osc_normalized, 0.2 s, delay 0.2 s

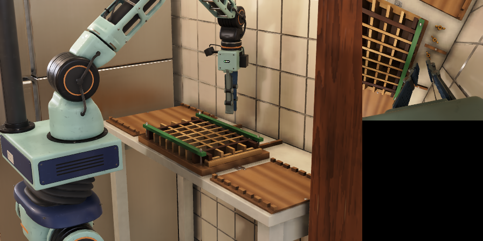R 593 121 97, 0 1 -100, 80 60 1, 25. Base. Camera -465 -1295 590, 50 81 -29, 85 -53 -3

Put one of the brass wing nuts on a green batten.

[0.033, 0.034, -0.088, -0.003, 0.014, 0.106, 0.64, 0.000, 0.000, 0.000]
